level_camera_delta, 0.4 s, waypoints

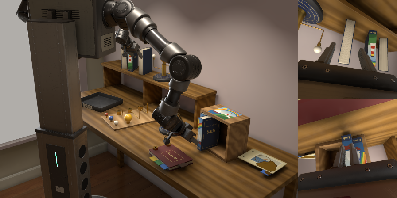R 224 719 1343, 62 69 36, -51 0 86, 13. L -78 448 2000, 39 71 59, -84 0 54, 61. Base. Camera 788, 0 35 94, 100 0 0

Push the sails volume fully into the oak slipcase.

R511500506 L500500500 B500500500
